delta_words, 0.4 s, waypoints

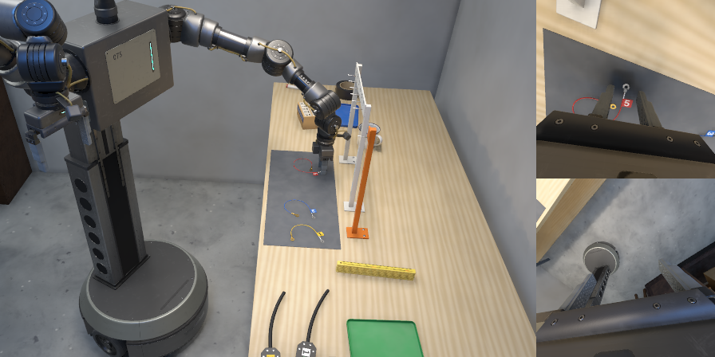R -418 634 890, 0 100 0, -50 0 -87, 110. L 243 1133 1530, 0 100 0, 8 0 -100, 40. Base. Camera 1157, 2 61 79, 100 -3 0

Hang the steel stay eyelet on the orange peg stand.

R right 0 L right 2 down 10 away 1 tipaway 0 close 8 B500500500
